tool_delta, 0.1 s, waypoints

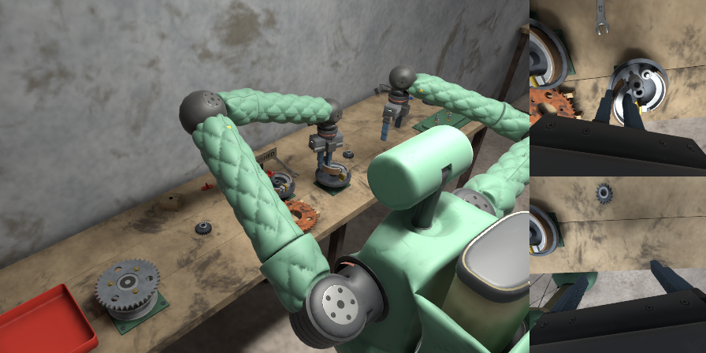R 470 780 1346, 0 100 0, 61 0 79, 110. L 214 850 1229, 0 100 -1, 93 0 37, 19. Camera 1777, 0 59 80, 100 0 0

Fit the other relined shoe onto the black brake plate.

R500500500500500500500 L500500501500501500481
